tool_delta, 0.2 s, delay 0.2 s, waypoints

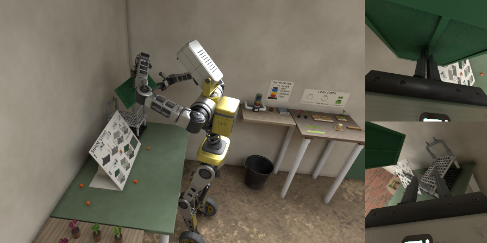R -183 809 1657, -74 16 -65, -52 47 72, 36. L -265 664 1403, -32 93 17, 60 34 -73, 5. Base. Camera 1073, 4 55 84, 100 -6 0

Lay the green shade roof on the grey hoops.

R500500499 L498448584512464583496 B500500500
